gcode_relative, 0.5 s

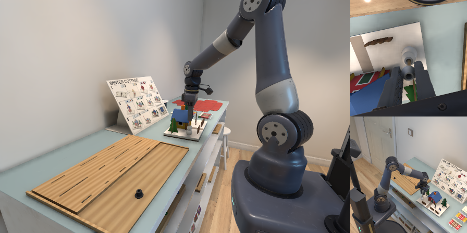R 377 -252 109, 0 0 -100, -3 100 0, 20. Base. Camera 244 523 356, 25 -92 -30, -96 -27 3

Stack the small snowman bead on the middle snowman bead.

G91 G1 X0.1 Y0.6 Z-13.4 A0.0 B0.0 C0.0 S0.0
